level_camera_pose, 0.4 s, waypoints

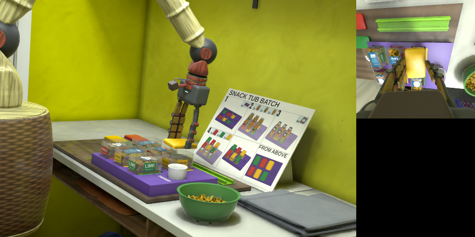R 49 392 1790, -14 99 6, 59 13 -79, 59. Base. Camera 1314, 2 18 98, 100 -9 0
R512598698486599506559513421059 B500500500

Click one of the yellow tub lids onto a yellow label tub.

R513598695486599506556513418046
